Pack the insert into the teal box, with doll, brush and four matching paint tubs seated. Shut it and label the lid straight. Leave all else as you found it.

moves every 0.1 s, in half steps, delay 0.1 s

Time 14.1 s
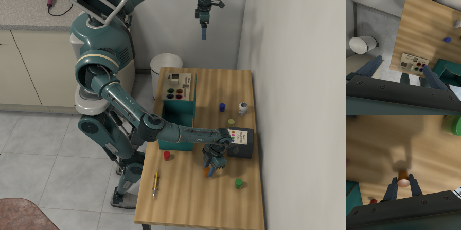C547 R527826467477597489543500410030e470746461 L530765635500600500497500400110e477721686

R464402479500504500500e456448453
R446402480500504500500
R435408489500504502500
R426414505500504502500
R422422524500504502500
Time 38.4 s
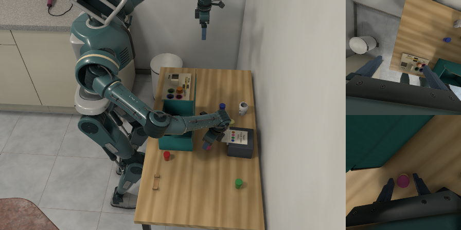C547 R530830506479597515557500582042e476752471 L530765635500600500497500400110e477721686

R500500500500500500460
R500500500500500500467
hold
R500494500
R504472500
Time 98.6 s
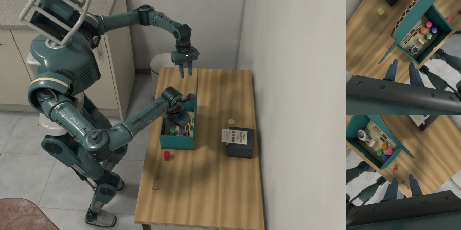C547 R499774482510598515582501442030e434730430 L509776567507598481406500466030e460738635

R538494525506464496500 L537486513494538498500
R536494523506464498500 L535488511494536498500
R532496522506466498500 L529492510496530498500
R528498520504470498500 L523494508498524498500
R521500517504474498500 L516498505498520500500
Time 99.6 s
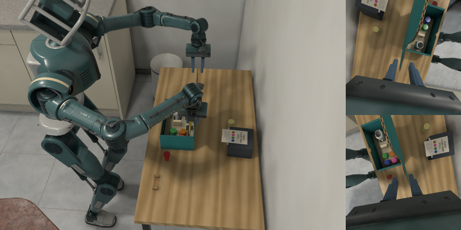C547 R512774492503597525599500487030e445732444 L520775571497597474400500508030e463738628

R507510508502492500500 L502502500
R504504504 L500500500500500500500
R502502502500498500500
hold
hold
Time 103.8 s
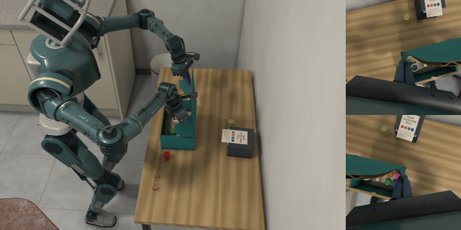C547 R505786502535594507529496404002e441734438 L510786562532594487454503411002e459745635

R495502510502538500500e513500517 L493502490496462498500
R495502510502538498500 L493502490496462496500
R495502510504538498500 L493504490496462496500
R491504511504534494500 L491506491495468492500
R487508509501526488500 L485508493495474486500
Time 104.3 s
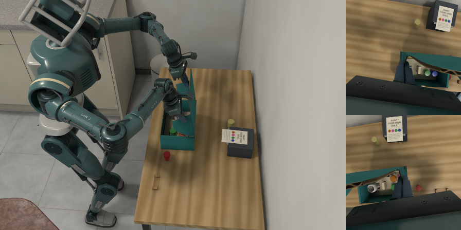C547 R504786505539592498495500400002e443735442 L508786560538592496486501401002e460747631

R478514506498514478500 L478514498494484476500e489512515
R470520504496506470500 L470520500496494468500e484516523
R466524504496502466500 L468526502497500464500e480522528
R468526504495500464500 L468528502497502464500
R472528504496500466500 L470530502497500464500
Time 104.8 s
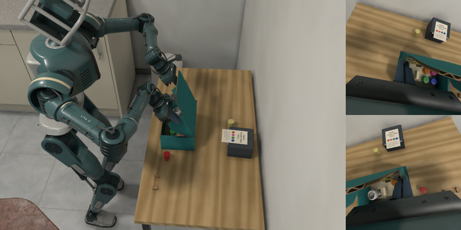C547 R497791506564576493489500401002e440740438 L501791560564577495493500400002e456752637

R474530504496500466500 L472532502497500464500
R474532504494500466500 L474534500498500466500
R476534504494500466500 L476536500498500466500
R480536503496500466500 L478538500498500466500
R482536503496500466500e499546518 L480538499500502466500e484538495
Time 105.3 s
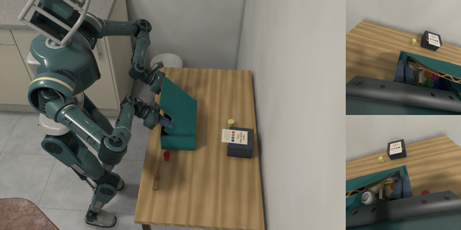C547 R490799506586550491489501401002e438752439 L495798560586550494493499400002e451763638

R484536503494500466500e502546524 L484538499500502466500e485536491
R488536503494500468500e500546526 L486538499500500468500e485538487
R490530503496500474500e500540522 L488532499500500474500e487534487
R494522502497500482500 L492524499501500482500
R496512502 L496514498501500492500
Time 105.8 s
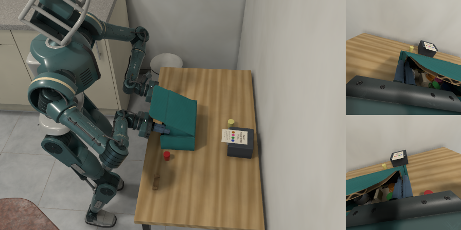C547 R487806507596525490489501401002e438762444 L491806561597525493493499400002e447771636

R498504502498500498500
R500502502
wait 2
R502502502498502504500 L500502498
R502500502496502506500 L500500498502500506500
R504494502497500510500 L502496498503500510500
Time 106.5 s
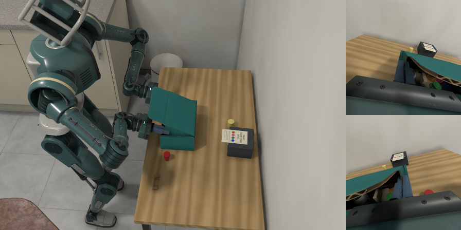C547 R487806507596524489489501401002e438762444 L491806561597524493493499400002e447771636

R506490502499500516500 L504490498503500516500
R508484501500500522500 L506484498504502522500
R510478501500500526500 L508480497504502526500
R512478501500500526500e507464489 L510478497504500526500
R512480501500500524500e507464491 L510480497504500524500
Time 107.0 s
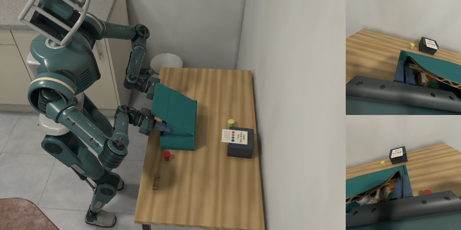C547 R488802507590542490489501401002e438756441 L493801561591542493493500400002e449766638

R510484501499500516500e506476496 L508486497503502518500
R506490500499500510500e504484498 L506490498503502510500
R504494498494496504500 L502496502504504504500
R502498494492494503500 L502498504508508501500
R501500492490492501500 L501500508510508499500
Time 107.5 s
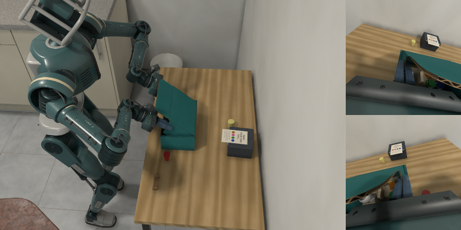C547 R489799506586550492492498400002e438751439 L494799561586550492490502401002e451762639

R501498490490494501500 L501500510508508499500
R501498490492496501500 L503500510508506499500
R501500490 L503500510506502500500
R502502494498502500500 L502500504502498500500e504494498
R504502498500504500500 L502500502500496500500
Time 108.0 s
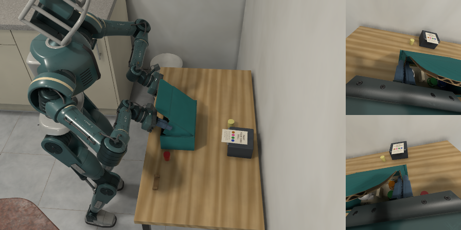C547 R489799506586550493494496400002e438750438 L494799561586550491487504401002e450761640

L502500500
hold
hold
L500500500
R500500498498500500516 L500500500502502500516
hold
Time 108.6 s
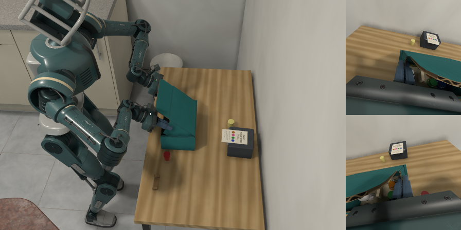C547 R490799506586550493493496400002e438751439 L494799561586550492489504401002e451761639

R500500500
hold
R496498502 L496498500
R478486502 L478488504
R456474505500502500536 L460476507500500500532
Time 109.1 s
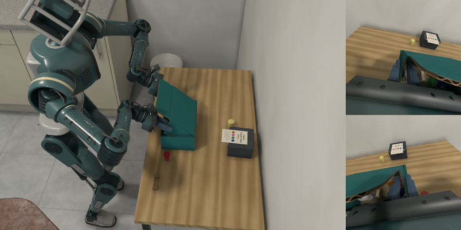C547 R489799506586550492493496400018e438750439 L493799561586550492488504401018e451761640

R447468512500504506500e511494511 L461470517500506502500
R449468522503506516500 L476470528502514504500
R458468531506506526500 L500474532503524508500
R461470537510506533500 L518476531503532510500e458430579
R467472539515502535500 L530478526505536512500
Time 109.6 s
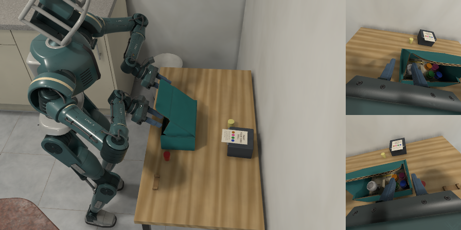C547 R477791511578561491490498401052e442749443 L488792567582554482475505403050e444752653

R470476532516500533500 L532480522505536512500
R474480526520498533500 L533480516505536512500
R476482522522496532500 L535480511507536512500
R479484518524494530500e484488475 L534482504509536511500
R481484513524494530500 L536484495509538511500
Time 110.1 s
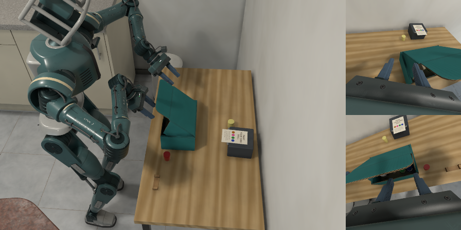C547 R469785519557582504490512401054e441747441 L496786571567563460445506417050e436738663

R485484509526494528500 L537486487509536511500
R484486505526492528500 L538488477511536509500
R486488503528492526500 L538494467513536509500
R488488501530492526500 L537496459513536509500
R492490497530494524500 L535500451513536509500
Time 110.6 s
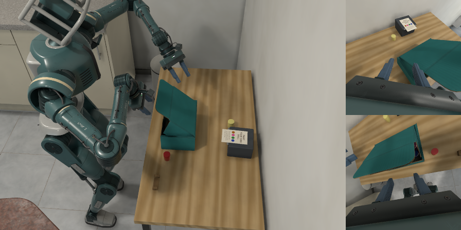C547 R465781521534590528491533406054e433747432 L506783566546572448421506439050e445730656

R494490494530494524500 L530502448513536507500
R493492492530494524500 L528506446512536505500
R493492492532496524500 L526508446514536503500
R497492490532496522500 L524510448514536503500
R499492486532498522500 L523510452512536503500
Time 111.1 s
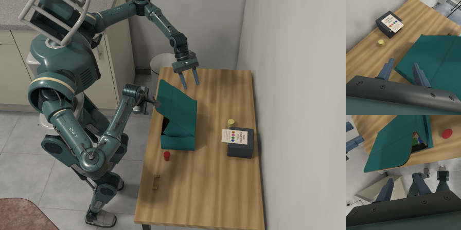C547 R463779519514583554485555418054e422750424 L515784552524581446405507468050e458731639

R501492484532498522500 L519512459510534501500e533506435
R501492484532500522500 L515510465508530499500
R503492484532500522500 L512510473508524499500
R505494482532502522500 L510512477506518500500
R509494479532502522500 L511512481504514500500
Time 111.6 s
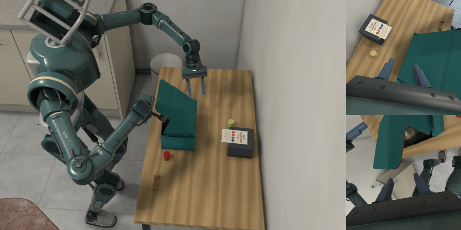C547 R464776515499565576473573437054e413753420 L519787543509585449400507495050e464733625

R508494477532504522500 L507514483504512500500
R510494477532506522500 L503510490502508500500
R512496477530508522500 L502504494500504500500
R516496477530510522500 L502502498500502500500
R518496477530510522500
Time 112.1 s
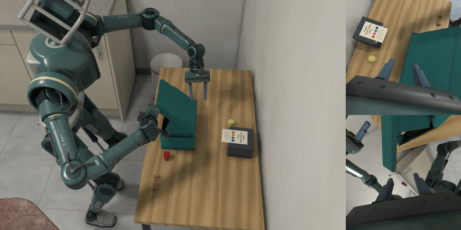C547 R467775509493541591455580460054e407758419 L520790540505586450400507503050e465735620

R520500476530512522500
R522500476530514520500
R520500478525514518500
R519500483519514517500
R517500487515512513500
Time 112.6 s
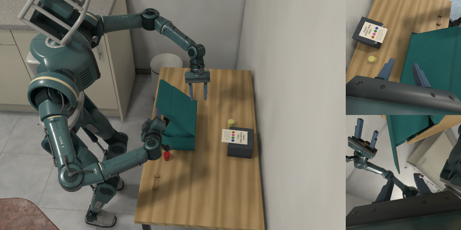C547 R472775503499516599438577487054e403762419 L520790540504586450400507504050e465735620

R515502489515510511500e490524505
R515502491513510509500e490528507
R516502493513510509500e490524507
R514498497511510507500e492516507
R512502499509508507500e493520509
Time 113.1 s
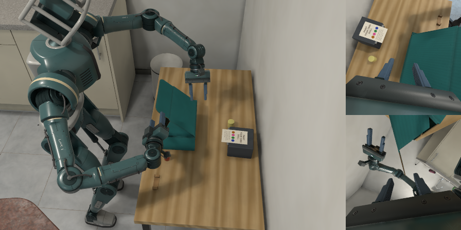C547 R476775500507504600430572502054e401768421 L520790540504586450400507504050e465735620

R510502501504506506500e495518508 L500500500
R506502502502504502500e494514506
R500500500502502500500
hold
R500500500
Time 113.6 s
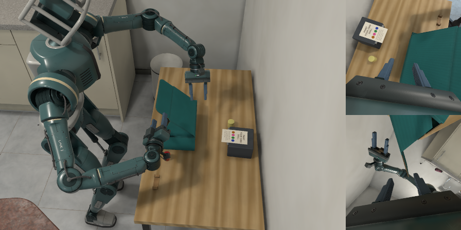C547 R478775500511500599429570508054e400771422 L520790540504586450400507504050e465735620

hold
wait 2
R495506520500500498500e499514508 L499518490
R491512541500498498476e499530518 L501536480
R492512555500498498500e506530522 L500550474500498500500e504518474
R496508554 L500550472
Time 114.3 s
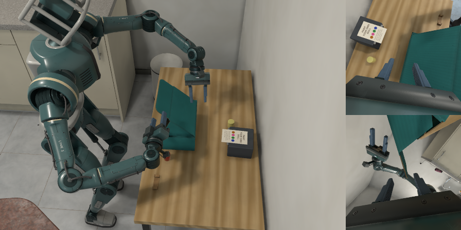C547 R477777506511500599429570507048e401775425 L520794537504586450400507504050e466738617

R499504548500500498500 L498544476
R503502538500500498465 L501536480
R502500522 L503528486
R501500508 L501522486
L499512492
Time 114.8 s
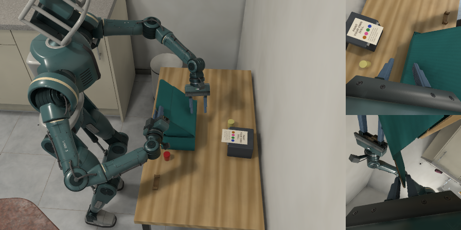C547 R477778515510500599430571507008e403778428 L520804531505586450400507503050e467742611

hold
R496504500499500492500
R494508500499500480500
R492512501496500470500
R492514501496500466500
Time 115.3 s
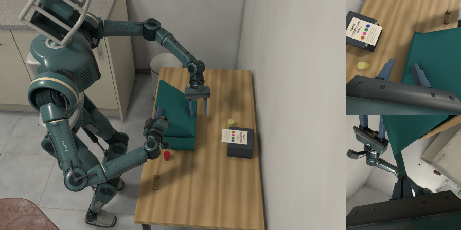C547 R476778515510500599437578506002e402779429 L520805531505586450400507503050e467743611

R492516501497502464500
R492516501497502462500
R496516498495500462500
R498516498495500462500
R498516500497502462500
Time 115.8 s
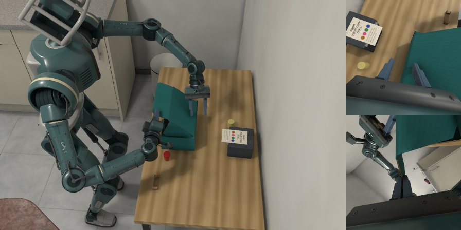C547 R474783516510500600465594503002e399783431 L520805531505586450400507503050e467743611

R498516500497502460500
R502516500495502460500
R502518500495502460500e497510510
R504518500497502460500
R504518500497502462500
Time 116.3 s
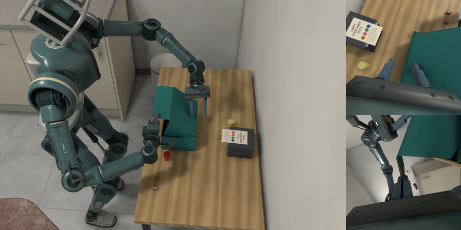C547 R473787516510500600498600500002e398787434 L521805531505586450400508503050e467743611

R506518500495502462500
R508518499495502462500
R510518499497502462500
R510518499497502462500
R512518499495502462500
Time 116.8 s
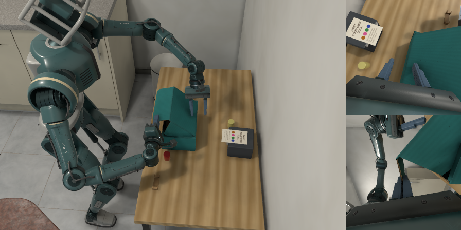C547 R474792515509500600532595497002e397791439 L521805531505586450400508503049e467743611

R512518499495502462500
R514518499497502462500
R514518499497502462500
R514516499495504462500e507508512
R516514499496504466500
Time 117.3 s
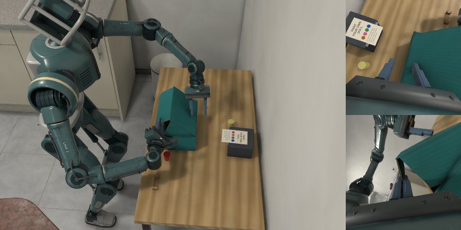C547 R477796515509500600562578494002e399794443 L521805531505586450400508503050e467743611

R514512499498502472500
R512508499499502480500
hold
R504502500
R500498500501502508500
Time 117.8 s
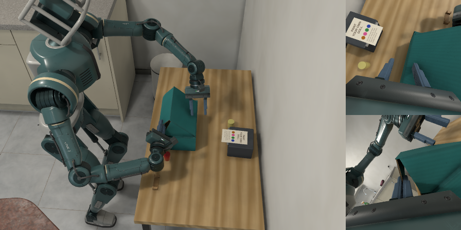C547 R479798515509500600575565493002e400795445 L521805531505586450400508503049e467743611

R496494500501502518500
R492490503502502528500
R492488503502502534500
R490486503503502536500
R490486501503502536500
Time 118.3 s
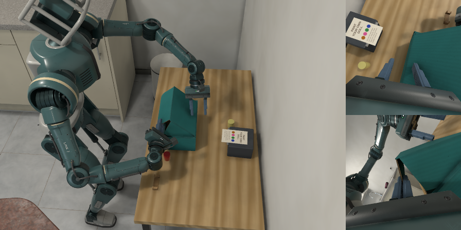C547 R477796515510500600561579494002e398793442 L521805531505586450400508503049e467743611

R492484501505502536500
R494484500504500534500
R494484500502500534500
R494484500502502532500e499484480
R496488500502500526500
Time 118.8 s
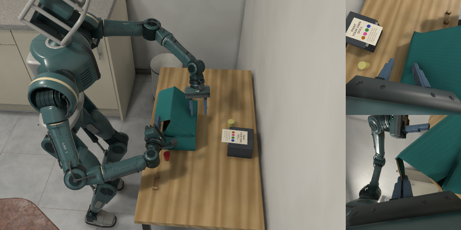C547 R475792515510500599534594496002e397791438 L521805531505586450400508503050e467743611

R498492500501500516538
R500496500501500508500
hold
hold
hold
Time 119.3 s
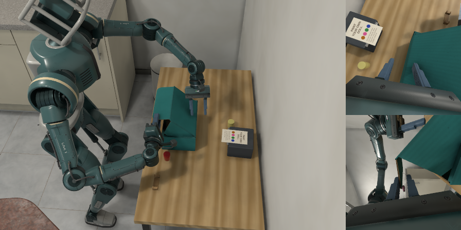C547 R475790515510500599524597497028e397789437 L520805531505586450400507503050e467743611

hold
hold
hold
R496500474
R494498450
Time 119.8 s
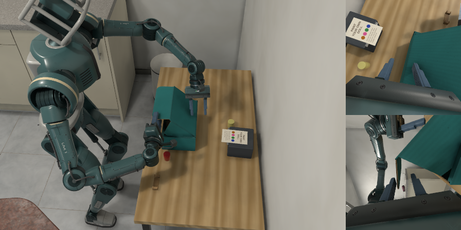C547 R474790514510500599524597497040e397789436 L520805531505586450400507503050e467743611

R494490444494496502500
R495482458486492503500
R497476480478486504500
R496476498470480504536
R496480506466478504500
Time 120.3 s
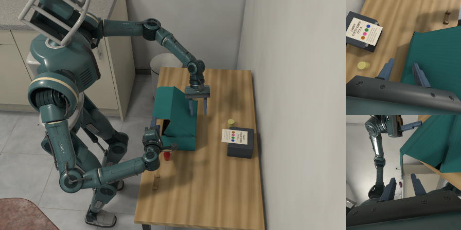C547 R473786505501515599522596485044e400781430 L520805531505586450400507503050e467743611

R497482508466478502500 L504502500
R497486508468478498500 L522500498
R497486508468476496500 L540498497
R499488508468476496500 L544502497
R499488508468478494500 L534514498
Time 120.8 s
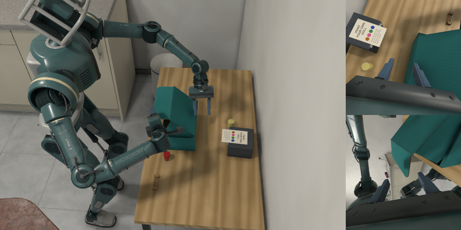C547 R472782507482544588528588462076e414773430 L527805530505586450400507503050e467744605

R499490508467478492500 L520526499
R499490508469476490500 L506532500
R501492510469476488500 L498534500
R503492510471476488500 L496530500
R503492510471476486500 L498518500
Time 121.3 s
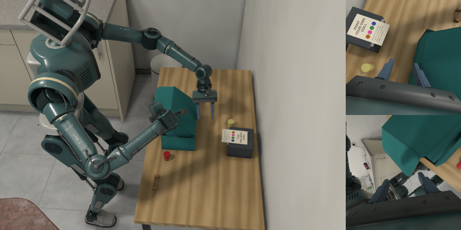C547 R472780510471568567545572447076e428765435 L528813530505586450400507503050e466749600

R503494510473476484500
R503494514473476482500
R505496516475476482500e540466525
R507496516474476480500e538452519 Le500492502
R509496515476476480500e533450518
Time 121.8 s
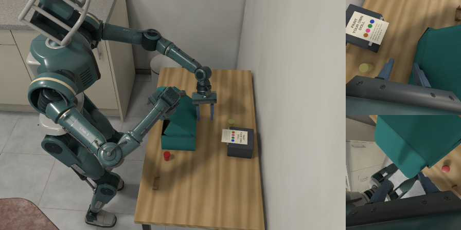C547 R473778513471586541567549444076e438756441 L528814530505586450400507503050e466749600

R509494519478476480500e534446522
R510498521478476478500e530454524
R512498523480474477500e528458528
R514498525480474475500e526456528
R516498527482474475500e524460530
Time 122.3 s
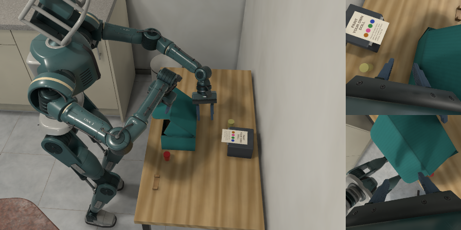C547 R476777519483597518586523455076e446744448 L528814530505586450400507503050e466748600

R516500531484474475500e523470534
R517502535486474475500
R517502535486476473500
R517504537486476473500
R519504537488476477500
